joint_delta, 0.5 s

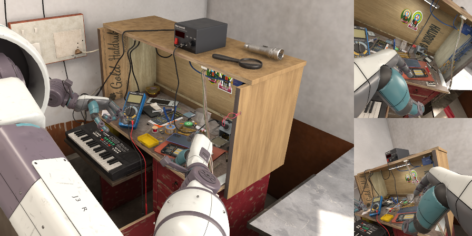R joints 15 69 -28 123 -7 7 109, 537 -181 996, 17 83 -52, 88 11 46, 50, tips 22 10 153, 22 106 154, 8 55 93. L joints 6 61 -19 128 40 -25 82, 520 181 930, 14 -83 -54, -98 -21 6, 50, tips 22 -10 153, 21 -106 154, 8 -55 93. Torso joints 523. Base. Camera -74 -853 1592, 58 66 -47, 76 -65 3

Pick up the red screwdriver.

R669548337506461466519499t500501500i500501500m500500500 L569461465497514401408499t500500500i500500500m500500500 B500500500
